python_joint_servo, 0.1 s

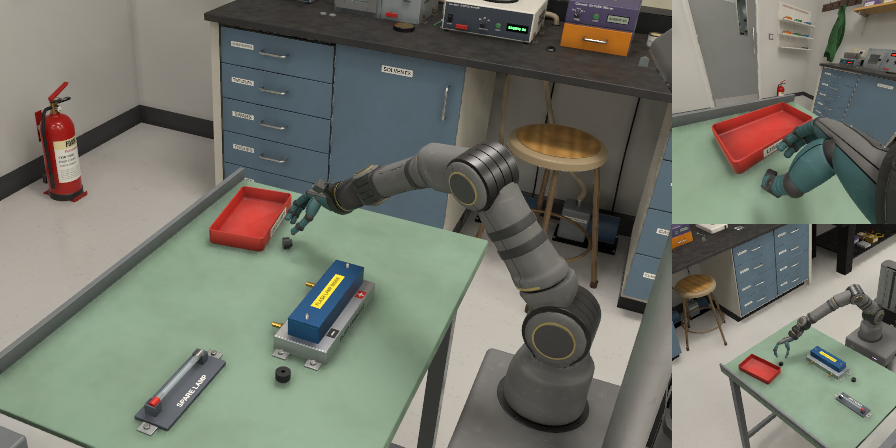R joints 4 32 -27 95 89 18 -31, 619 -198 62, 53 36 -77, 58 -82 1, 37, tips 13 15 104, 17 64 105, 3 64 105. Torso joints 466. Base. Camera 43 1015 842, 32 -80 -50, -92 -40 5
arm.servo_j([0.074, 0.564, -0.467, 1.665, 1.553, 0.319, -0.548])
arm.gripper.move(0.037)
arm.move_thumb(0.013, 0.015, 0.104)
arm.move_index(0.017, 0.064, 0.105)
arm.move_middle(0.003, 0.064, 0.105)
torso.move(0.466)
base.move(0.000, 0.000, 0.000)

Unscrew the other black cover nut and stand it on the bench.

arm.servo_j([0.079, 0.572, -0.465, 1.666, 1.556, 0.310, -0.526])
